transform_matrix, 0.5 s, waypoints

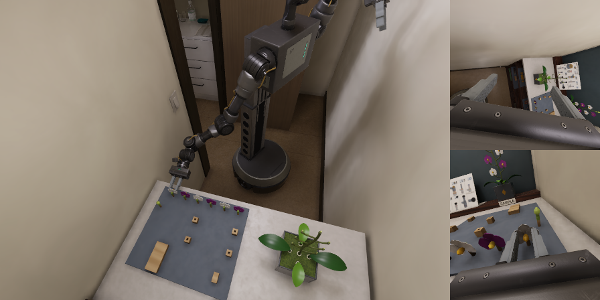R 30 -868 55, 48 -87 -14, -88 -48 0, 27. L 459 -57 731, 56 -31 -77, 8 -90 43, 110. Base. Camera 656 -996 1096, -46 39 -80, 70 71 -6
right matrix: 0.065 -0.877 0.477 0.030 -0.120 -0.481 -0.868 -0.868 0.991 -0.001 -0.137 0.055; gripper: 0.027
left matrix: 0.826 0.084 0.558 0.459 0.303 -0.900 -0.314 -0.057 0.476 0.428 -0.768 0.731; gripper: 0.110
base: 0.000 0.000 0.000

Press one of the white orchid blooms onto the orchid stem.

right matrix: 0.074 -0.877 0.476 0.031 -0.120 -0.481 -0.868 -0.870 0.990 0.007 -0.141 0.054; gripper: 0.000
left matrix: 0.826 0.084 0.558 0.459 0.303 -0.900 -0.313 -0.058 0.476 0.428 -0.768 0.731
